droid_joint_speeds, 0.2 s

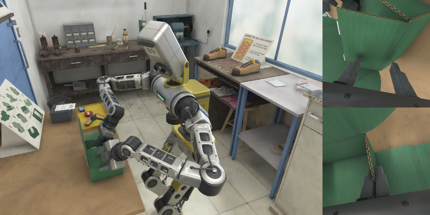R joints 86 24 -98 118 -133 87 -83, 451 -40 858, 59 0 -81, 0 -100 0, 2. L joints 47 70 -45 125 -98 49 -119, 452 172 934, 51 -60 -62, -1 72 -70, 56. Torso joints 330. Base. Camera 488 925 1563, -33 -81 -48, -92 39 -1

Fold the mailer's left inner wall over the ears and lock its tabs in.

[0.00, 0.00, 0.00, 0.00, 0.00, 0.00, 0.00, 1.00, 0.00, 0.00, 0.00, 0.01, -0.01, 0.01, 0.01, 0.49, 0.000, 0.000, 0.000, 0.00]
